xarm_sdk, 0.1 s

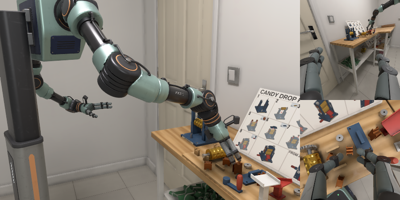R 437 -620 928, 40 -31 -87, -62 -79 0, 32, tips 0 -25 146, 12 24 146, -12 24 147. L 373 225 931, 44 -90 -2, -88 -43 -19, 126, tips 0 75 145, 12 -74 147, -12 -74 147. Base. Camera -317 -1098 1339, 60 76 -23, 78 -62 -2
right.set_servo_cartesian([437.3, -619.7, 928.0, -179.7, -30.0, -38.3])
right.set_gripper_position(216)
right.move_thumb(0.0, -24.9, 145.6)
right.move_index(11.5, 24.2, 146.4)
right.move_middle(-11.5, 24.2, 146.6)
left.set_servo_cartesian([372.6, 224.7, 931.2, -95.4, -78.8, -148.6])
left.set_gripper_position(850)
left.move_thumb(0.0, 75.2, 145.4)
left.move_index(11.5, -74.1, 146.5)
left.move_middle(-11.5, -74.1, 146.5)
base.move(0.0, 0.0, 0.0)

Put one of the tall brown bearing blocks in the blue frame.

right.set_servo_cartesian([445.3, -625.0, 912.0, -179.7, -30.0, -38.3])
right.set_gripper_position(218)
right.move_thumb(0.0, -25.1, 145.7)
right.move_index(11.5, 24.1, 146.7)
right.move_middle(-11.5, 24.4, 146.9)
left.set_servo_cartesian([372.8, 224.5, 931.3, -95.2, -78.8, -148.8])
base.move(-0.2, -0.1, 0.0)
